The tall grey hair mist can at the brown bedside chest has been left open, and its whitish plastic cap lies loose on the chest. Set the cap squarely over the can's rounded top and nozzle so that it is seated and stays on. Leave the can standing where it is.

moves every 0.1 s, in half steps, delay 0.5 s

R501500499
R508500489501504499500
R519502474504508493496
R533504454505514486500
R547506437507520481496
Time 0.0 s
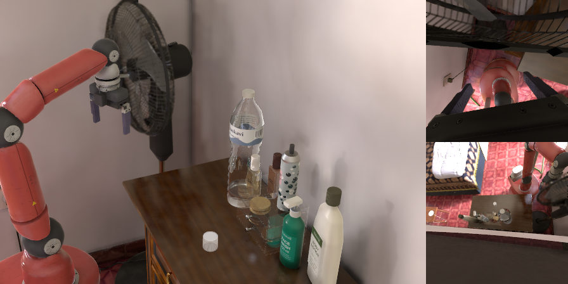C530 R433706618500600500583500444110e378673556

R555506425510524479500
R558506420509526476497
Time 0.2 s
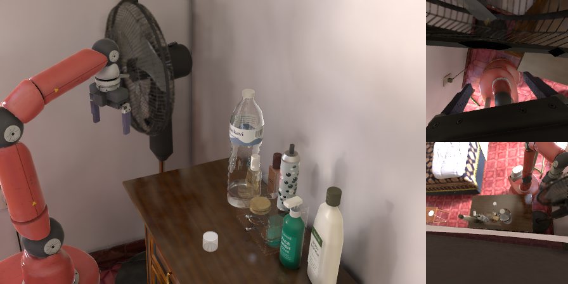C530 R433706618500600500582500443110e378673556

R559506418509526476500
R561506420509526476500
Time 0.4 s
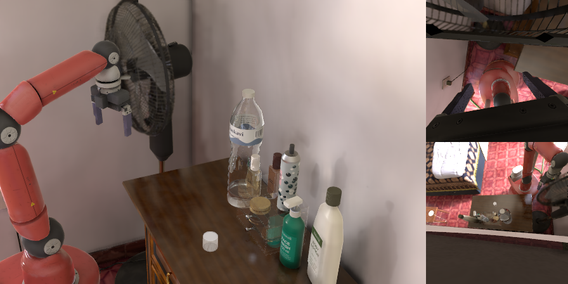C530 R436706615504600502580498440106e377673554

R561506420509526476500
R559504418508526477495
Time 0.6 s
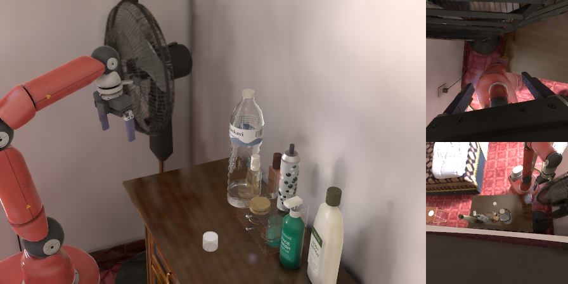C530 R441707607511599504575494434103e373674551

R559504418508528477500
R561506420509528476500
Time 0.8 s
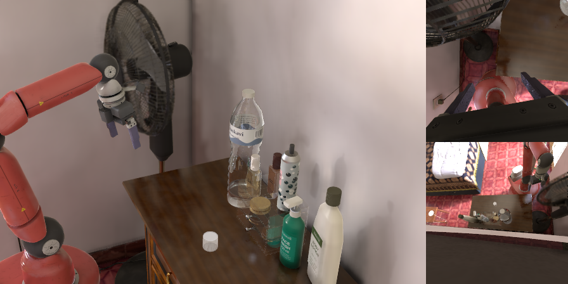C530 R446707601518598506569492428100e369676548

R558506420509526476500
R559506418509526476495
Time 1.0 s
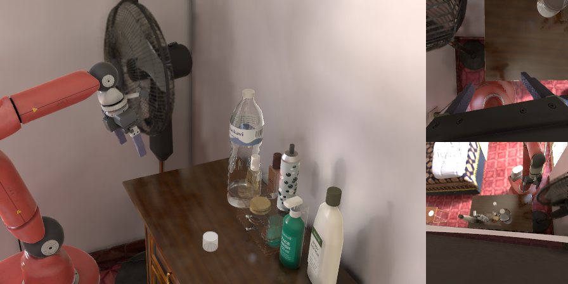C530 R454708590529595508559488420100e365677546

R559504418509526476500e494502497
R559504418508526477497e498502490
